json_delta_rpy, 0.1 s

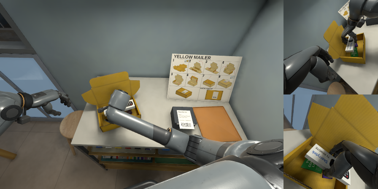R 551 -7 100, 1 -1 -100, 100 4 1, 47, tips 17 14 124, 26 77 125, 6 77 125, -15 77 121. L 529 231 220, 7 -8 -99, -72 69 -11, 34, tips 17 -22 124, 26 -72 125, 6 -72 125, -15 -72 121. Base. Head -17 50. Camera 124 -21 693, 61 -19 -77, -29 -96 0

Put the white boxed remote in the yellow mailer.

{"right": {"position": {"x": -0.3, "y": 0.4, "z": -15.3}, "rotation": {"roll": 0.1, "pitch": -0.4, "yaw": 0.0}, "grip": 0.33}}
